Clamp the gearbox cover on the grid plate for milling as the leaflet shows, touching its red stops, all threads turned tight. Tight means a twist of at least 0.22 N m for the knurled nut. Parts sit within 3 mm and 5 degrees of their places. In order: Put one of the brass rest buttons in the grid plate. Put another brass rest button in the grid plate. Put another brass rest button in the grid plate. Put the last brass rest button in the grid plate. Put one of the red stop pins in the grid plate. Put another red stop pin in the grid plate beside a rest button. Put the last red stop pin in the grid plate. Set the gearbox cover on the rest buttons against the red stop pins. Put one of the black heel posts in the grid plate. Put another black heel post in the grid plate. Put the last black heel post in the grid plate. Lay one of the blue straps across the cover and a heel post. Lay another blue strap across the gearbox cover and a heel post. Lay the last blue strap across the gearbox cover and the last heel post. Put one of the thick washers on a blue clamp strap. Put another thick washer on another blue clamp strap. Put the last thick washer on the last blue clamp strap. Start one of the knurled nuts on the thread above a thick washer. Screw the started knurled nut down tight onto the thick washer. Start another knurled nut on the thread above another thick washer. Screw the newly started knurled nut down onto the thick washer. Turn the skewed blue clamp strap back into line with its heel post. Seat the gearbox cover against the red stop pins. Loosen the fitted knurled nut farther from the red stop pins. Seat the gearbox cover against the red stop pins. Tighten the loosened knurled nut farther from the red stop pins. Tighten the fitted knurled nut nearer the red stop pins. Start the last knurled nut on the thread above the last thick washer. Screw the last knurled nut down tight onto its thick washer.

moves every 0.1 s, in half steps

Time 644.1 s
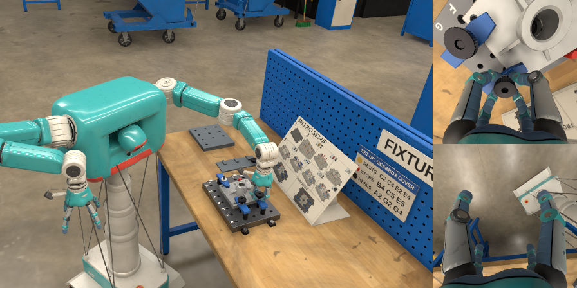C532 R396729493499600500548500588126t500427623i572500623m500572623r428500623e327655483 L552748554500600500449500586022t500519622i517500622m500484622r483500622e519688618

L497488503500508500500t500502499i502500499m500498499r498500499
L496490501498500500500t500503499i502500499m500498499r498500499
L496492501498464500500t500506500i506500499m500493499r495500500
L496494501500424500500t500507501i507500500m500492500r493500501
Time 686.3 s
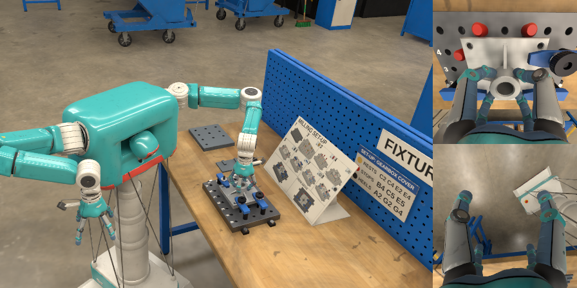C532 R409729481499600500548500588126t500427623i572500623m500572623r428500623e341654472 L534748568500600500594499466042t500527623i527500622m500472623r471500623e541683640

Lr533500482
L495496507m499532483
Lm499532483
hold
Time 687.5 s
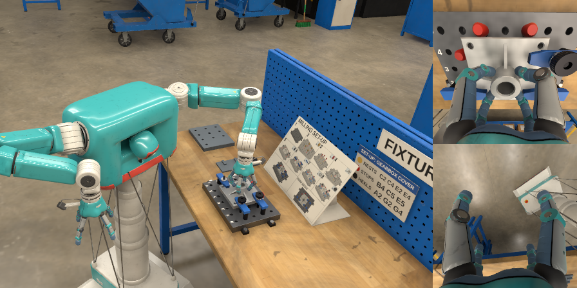C532 R409729481499600500548500588126t500427623i572500623m500572623r428500623e341654472 L534747569500600500594500465050t500532623i531500623m500468623r467500623e541683640

L500494500r496500500
L500480500500504500500
L500468498500512500500
L498462490500534500500
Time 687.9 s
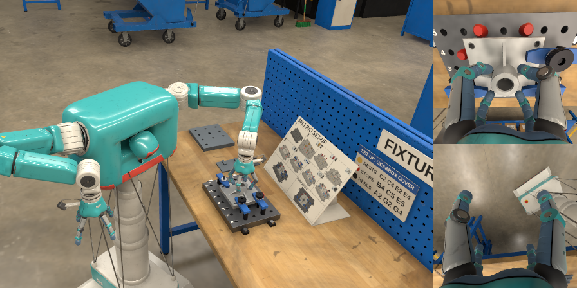C532 R409729481499600500548500588126t500427623i572500623m500572623r428500623e341654472 L534744568500600500592500462059t500536623i536500623m500464623r463500623e541682639

L497464480500554500500
L496474466500564500500
L496486458500564500500
L498494472500540500500
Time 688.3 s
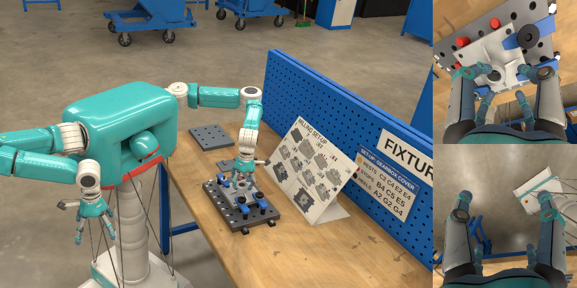C532 R409729481499600500548500588126t500427623i572500623m500572623r428500623e341654472 L534739562500600500567500426059t500536623i536500623m500464623r463500623e541680633

L498498490500514498500
hold
hold
L497496480500528500500t500496500i497500500m500504500r504500500
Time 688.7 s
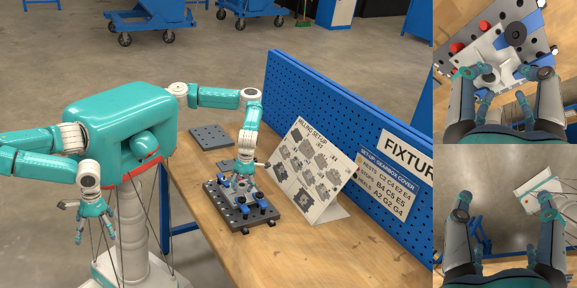C532 R409729481499600500548500588126t500427623i572500623m500572623r428500623e341654472 L534739560501600500562500422059t500536623i536500623m500464623r463500623e541681632

L497496460500556500500t500496499i495500499m500505499r506500499
L497498449500566500500t500489497i484500496m500516496r517500496
L497500451500566500500t500499500i499500500m500502500r502500500
L496502458500556500500t500492498i489500498m500512497r512500497
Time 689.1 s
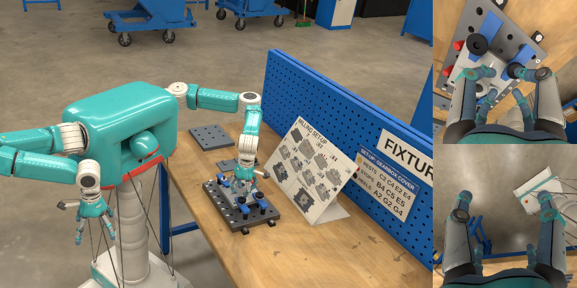C532 R409729481499600500548500588126t500427623i572500623m500572623r428500623e341654472 L534739550500600500522500402042t500529621i527500621m500474621r474500621e539682622

L497504468500544500500t500503502i505500503m500495502r495500502
L496504482500524498500
L497500495500508498500i506500502r493500502
hold
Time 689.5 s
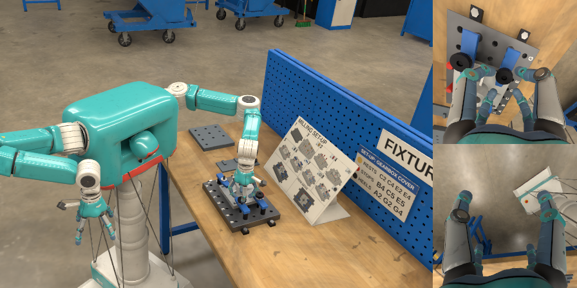C532 R409729481499600500548500588126t500427623i572500623m500572623r428500623e341654472 L533740546501600500501500400048t500531623i530500623m500470623r470500623e537683617

hold
L500502502t500499500i499500500r501500500
L503508503t500495499i493500499m500506499r507500499
L501514504t500497500i497500500m500502500r503500500
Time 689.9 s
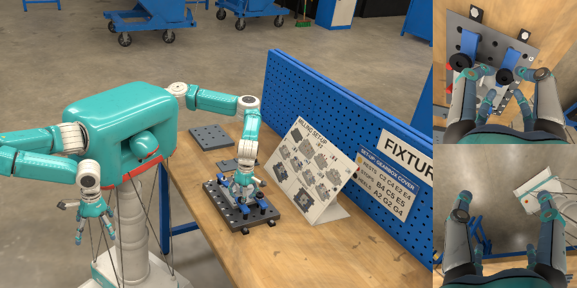C532 R409729481499600500548500588126t500427623i572500623m500572623r428500623e341654472 L533741546501600500502500400048t500530623i530500623m500469623r470500623e537683618

L500516502t500495498i493500498m500506498r506500498
L498516500t500500501i501500500m500500501r499500500
L498514502t500501500
L498510502t500502501m500498501
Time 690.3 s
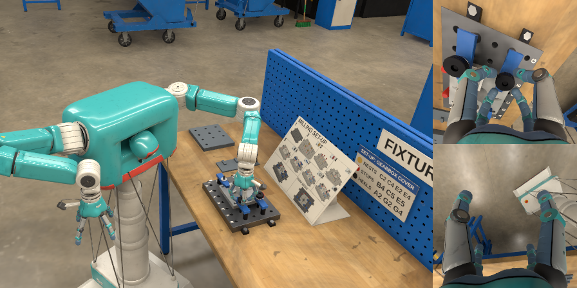C532 R409729481499600500548500588126t500427623i572500623m500572623r428500623e341654472 L533745546501600500502500400042t500528623i527500623m500472623r473500622e537685618

L500504500
L500500500
hold
hold
hold
